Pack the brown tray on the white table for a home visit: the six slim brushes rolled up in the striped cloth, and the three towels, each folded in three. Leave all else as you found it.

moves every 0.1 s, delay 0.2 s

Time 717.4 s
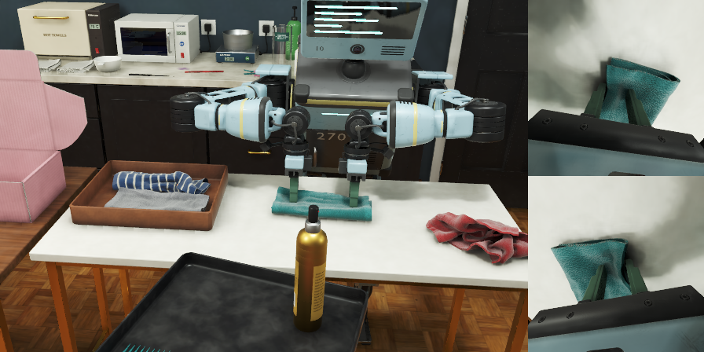C525 R524668570499600491511509599033e451615598 L564667564498600491488491401034e642608561

R499499496517500499500 L500499497517500498494
R500499496517500498494 L500499496517500498500
R500499496516500498500 L500500496516500498494e492507499
R499499496514500498495 L500500496514500499500
R499500497511500499500 L500500498512500499494
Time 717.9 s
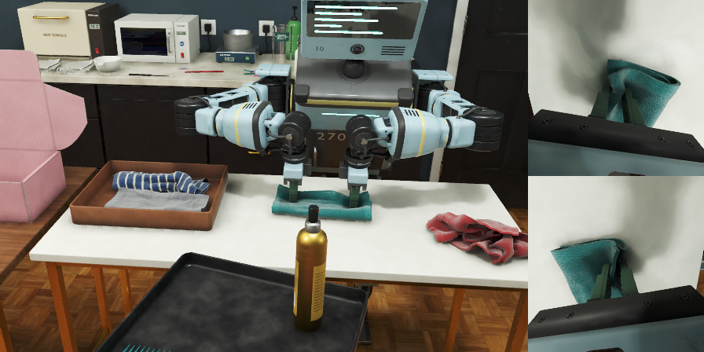C525 R524667568502598520511480597015e455617594 L564666562502598520488520403022e640613560

R499501498508500500497 L500501498509500499500
R499501498505500500500 L500501499505500499496
R499501499502500500497 L500501499
hold
hold
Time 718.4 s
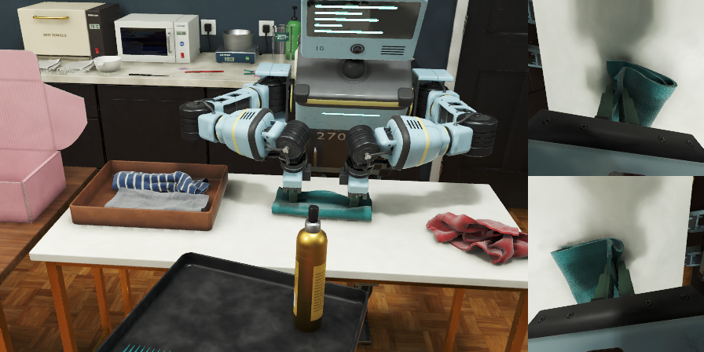C525 R524666567504593537511463592009e459619591 L563665561503593537489537408011e636616560

L500502500500500500497
hold
L501502500500500500497
hold
hold
hold
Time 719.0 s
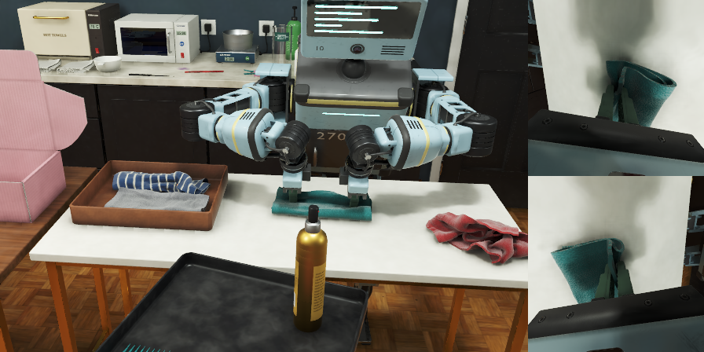C525 R524666567505593537511462592007e459619591 L563665561503593537489537408009e636616560

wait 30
R500501499 L501501500
R500500499499499500500 L500500500499499499500
R500498500497498500500 L500498500497498499500
R499494500496498500500 L501494500496498499500
R499490499496497499500 L501490500496498499497
R500486497495497499500e498489502 L500486498496497499500
